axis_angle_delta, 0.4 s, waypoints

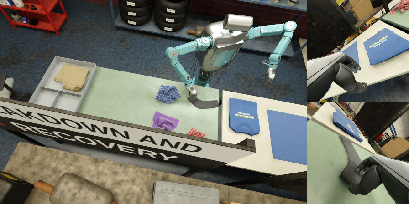R 330 -373 29, 15 5 -99, 93 33 15, 43, tips 15 19 124, 21 76 125, 4 78 126. L 462 279 223, 0 0 -100, -98 19 0, 44, tips 15 -18 124, 21 -76 125, 4 -76 126. Base. Camera 1024 -1097 1585, -42 19 -89, 32 95 5

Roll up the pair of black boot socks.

right position: -0.1 0.0 -0.4; rotation: 0.38 0.92 0.08 0.5; gripper: 4.2; thumb: 0.0 0.0 0.0; index: 0.0 -0.1 0.0; middle: 0.0 -0.2 0.0
left position: 0.0 0.0 0.0; gripper: 4.4; thumb: 0.0 0.0 0.0; index: 0.0 0.1 0.0; middle: 0.0 0.0 0.0
base: 0.0 0.0 0.0
